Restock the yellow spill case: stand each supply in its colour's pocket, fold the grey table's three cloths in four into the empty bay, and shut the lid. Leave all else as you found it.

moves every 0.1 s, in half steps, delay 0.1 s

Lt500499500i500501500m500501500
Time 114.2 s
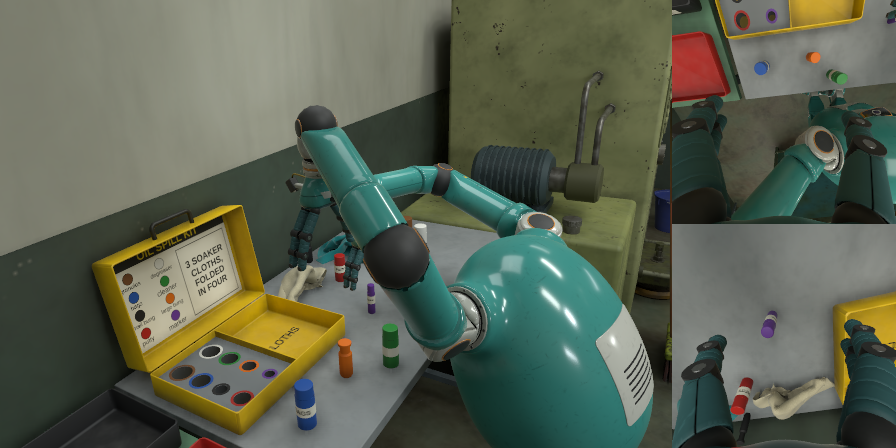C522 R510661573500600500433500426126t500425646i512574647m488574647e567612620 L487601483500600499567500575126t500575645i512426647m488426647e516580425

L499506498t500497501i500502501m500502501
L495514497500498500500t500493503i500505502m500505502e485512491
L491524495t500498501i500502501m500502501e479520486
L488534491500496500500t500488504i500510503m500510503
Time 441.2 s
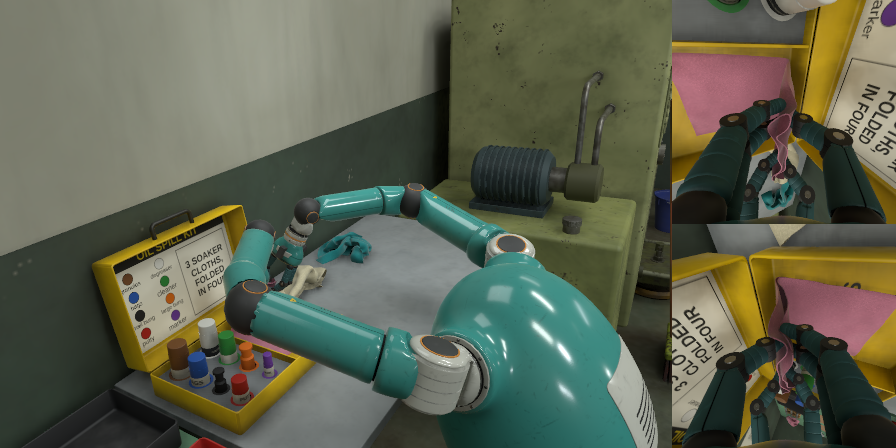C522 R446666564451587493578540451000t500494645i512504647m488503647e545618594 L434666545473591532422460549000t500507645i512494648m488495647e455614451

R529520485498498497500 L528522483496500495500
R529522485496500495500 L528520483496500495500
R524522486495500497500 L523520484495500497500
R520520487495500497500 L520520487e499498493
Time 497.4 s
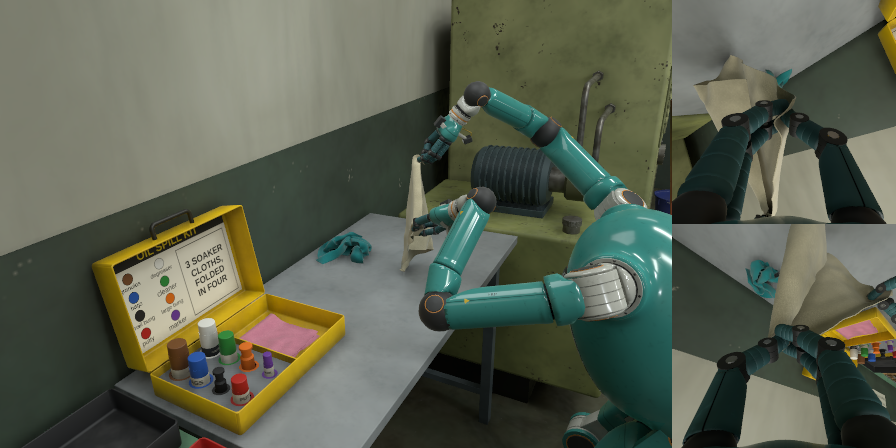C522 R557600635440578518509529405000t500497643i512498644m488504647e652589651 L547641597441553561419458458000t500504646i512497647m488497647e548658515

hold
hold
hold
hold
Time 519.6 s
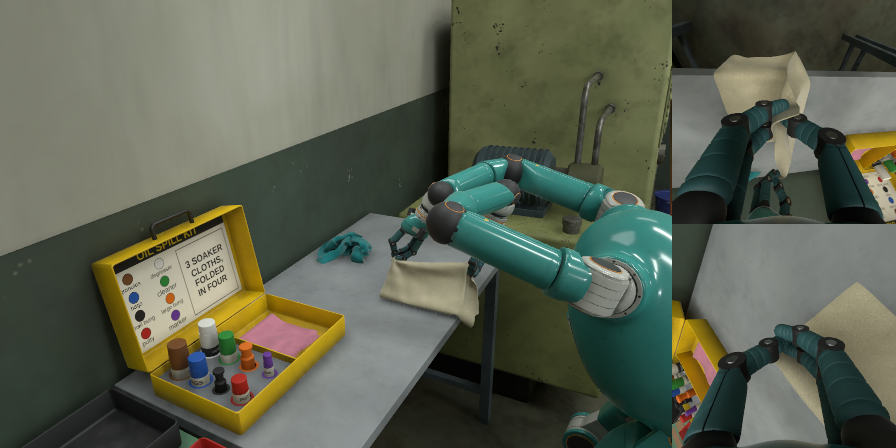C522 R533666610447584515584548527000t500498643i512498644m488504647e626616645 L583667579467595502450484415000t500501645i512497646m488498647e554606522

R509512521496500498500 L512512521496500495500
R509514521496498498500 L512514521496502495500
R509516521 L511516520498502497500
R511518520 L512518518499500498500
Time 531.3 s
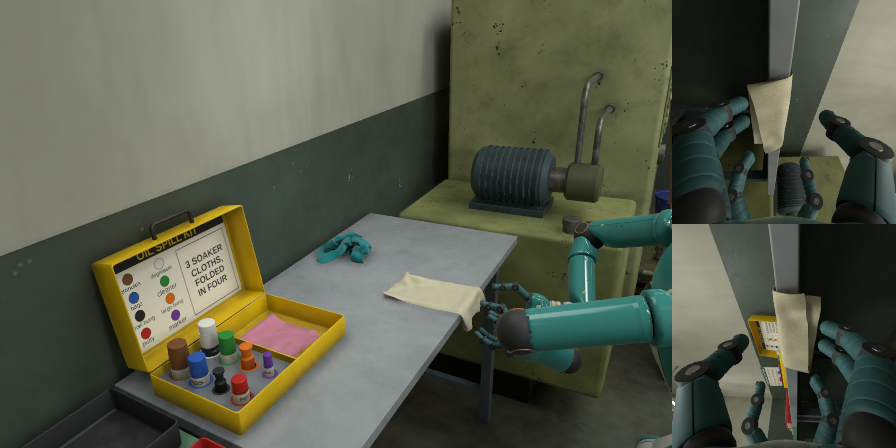C522 R603701590405490531491600503079t500451645i512547646m488547647e687671632 L589701567430490571506400492078t500548645i512453647m488453646e586660487

R502508499 L500508500501500504500e503514495
R500504500501500502500
L500500500
hold
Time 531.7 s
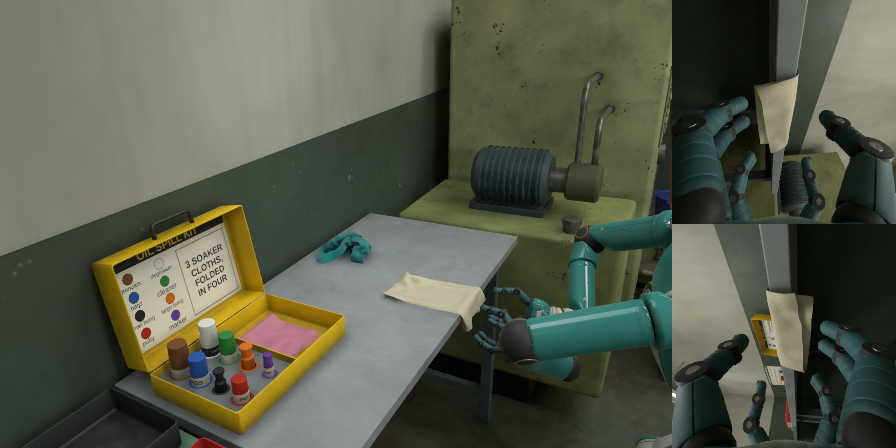C522 R604702590406487530488599504079t500451645i512547646m488547647e687672631 L589702567431488571509401491079t500548645i512453647m488453646e586662486

L500500500
R495500504 L496500501
R491500507 L489500506
R486500514 L482500509
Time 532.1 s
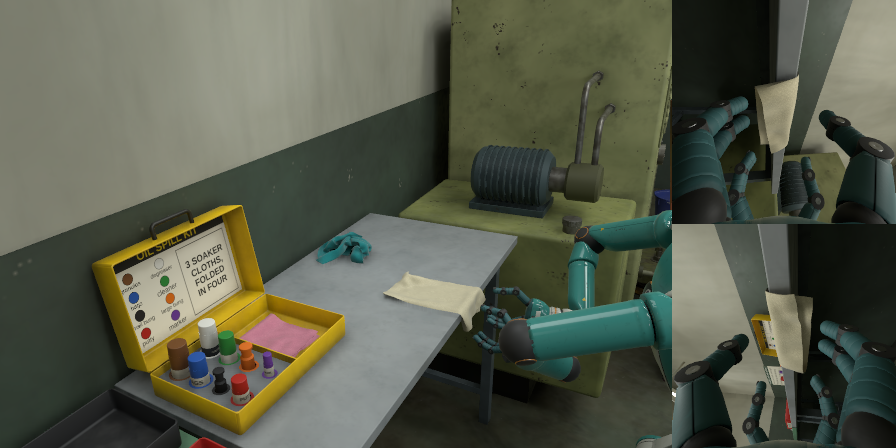C522 R603702591406487531488599504079t500451645i512547646m488547647e687672631 L588702567431488571508401491079t500548645i512453647m488453646e586662486

R479500519 L476500514
R473500521 L471500515
R473500521 L471500515
R473500521 L471502515
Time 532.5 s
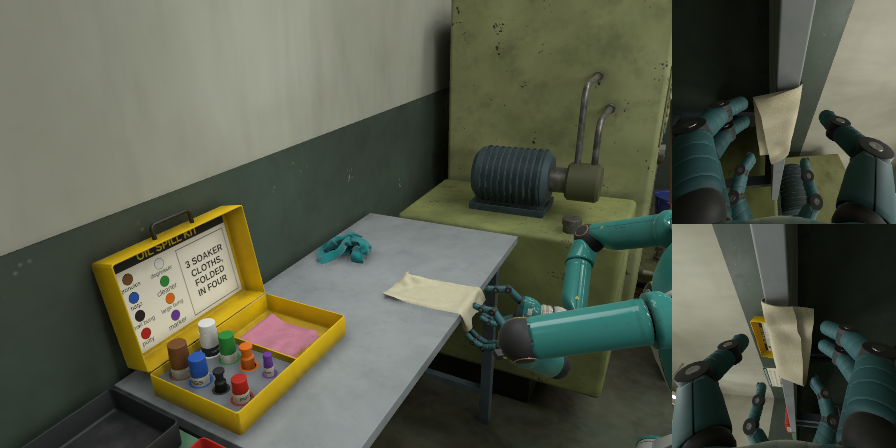C522 R597702595406487531488599504079t500451645i512547646m488547647e687670632 L582702570431488571509401491079t500548645i512453647m488453646e586660486

R475500523t500501500i500499500m500499500 L472500517t500499500i500501500m500501500
R481498515 L480498513
R489494509t500503500i500497500m500497500 L488494507t500497500i500503500m500503500
R494492505t500507500i500494500m500495500 L494492502t500493500i500505500m500505500
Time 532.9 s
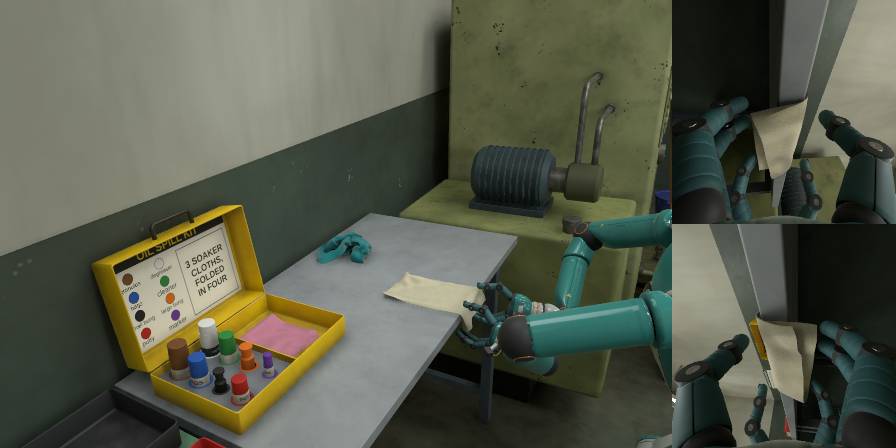C522 R593701599406488530488599504076t500453645i512546646m488546647e686669632 L578702573431488571509401491075t500547645i512454647m488454646e585659486

R497492502t500502500i500497500m500497500 L498492501t500498500i500503500m500503500e498488507
R500492500t500503500i500497500m500497500e495490504 L500492500t500496500i500504500m500505500e497488505
R500490500t500507500i500494500m500494500 L500492500t500487499i500512499m500512499
R502490499t500503500i500497500m500497500 L500490500t500497500i500503500m500503500
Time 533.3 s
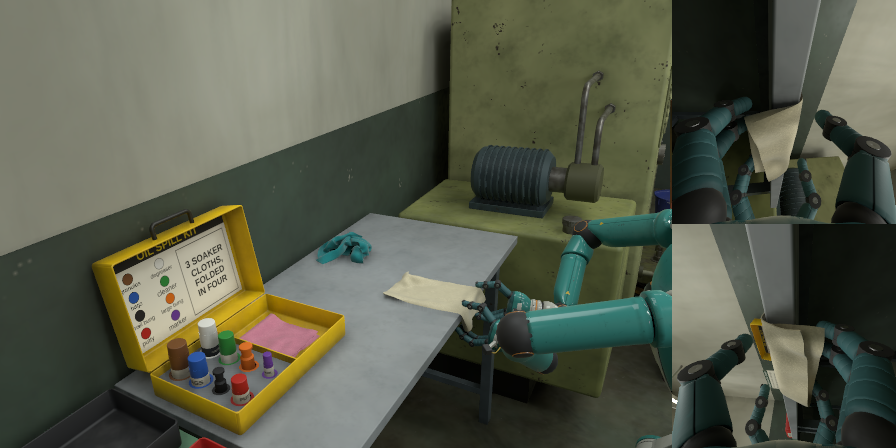C522 R593699599406488530488599504064t500460646i512540646m488541647e685667633 L577700573431488571508401491057t500537645i512463646m488463646e585657487

R503494498t500506500i500494500m500494500 L502492499t500487498i500510499m500510499
R506494498t500517497i500486498m500486498 L506492498t500502501i500500501m500500501
R509494495t500504500i500495500m500495500 L509494495t500500501i500502501m500502501
R509494493t500506500i500495500m500495500 L512496493
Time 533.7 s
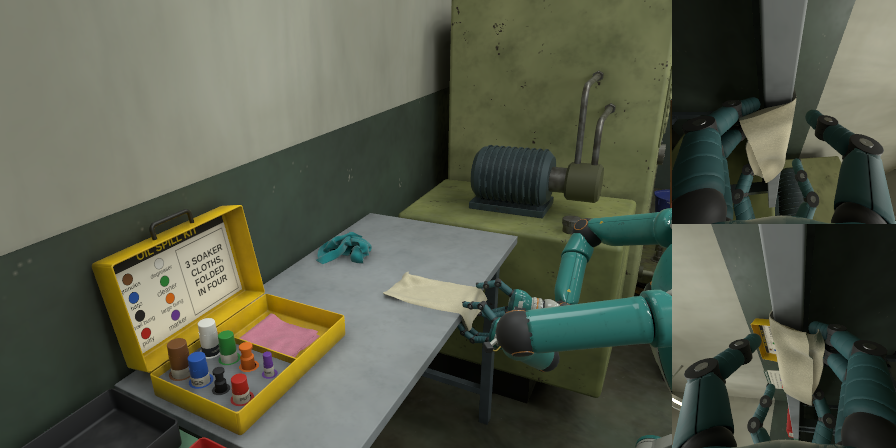C522 R594698599406488531488599504044t500470644i512531646m488531646e686667633 L579698573431488571508401491053t500535645i512465647m488465647e585656486

R511496491t500497501i500501501m500501501 L511496491t500498500i500503500m500503500
R511496494 L509496493t500494499i500505499m500504499
R511496494t500499500 L509494495t500497500m500504500
R506494495t500504500i500497500m500497500 L508494497t500494499i500505499m500505499
